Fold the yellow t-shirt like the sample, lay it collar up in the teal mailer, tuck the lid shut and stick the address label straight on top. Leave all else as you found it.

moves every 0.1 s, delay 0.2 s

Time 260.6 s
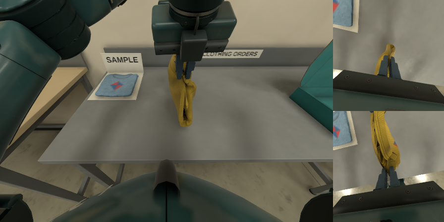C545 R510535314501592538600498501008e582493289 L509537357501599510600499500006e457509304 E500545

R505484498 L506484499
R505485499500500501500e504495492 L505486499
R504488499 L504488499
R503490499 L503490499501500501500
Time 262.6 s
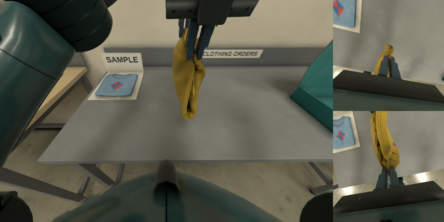C545 R513525313500592539600500501008e585490285 L512527357500599513600500500006e468505298 E500545

B500495500
B500494500
B500492500
B500490500
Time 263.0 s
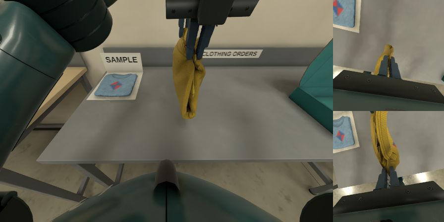C545 R513525313500592539600500501008e585490285 L512527357500599513600500500006e468505298 E500545

B500488500
B500487500
B500485500
B500484500
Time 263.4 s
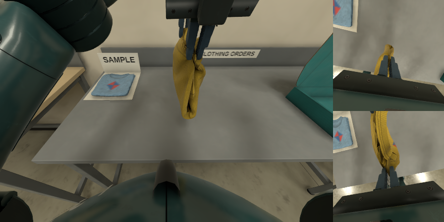C545 R513525313500592539600500501008e585490285 L512527357500599513600500500006e468505298 E500545

B500482500
B500480500
B500478500
B500477500
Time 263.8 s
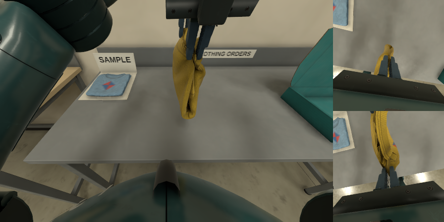C545 R513525313500592539600500501008e585490285 L512527357500599513600500500006e468505298 E500545

B500476500
B500474500
B500472500
B500471500
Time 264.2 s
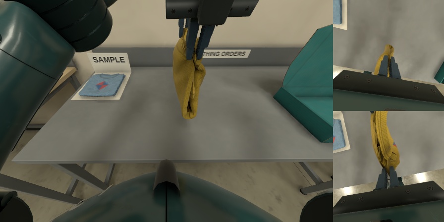C545 R513525313500592539600500501008e585490285 L512527357500599513600500500006e468505298 E500545

B500470500
B500469500
B500468500
B500467500
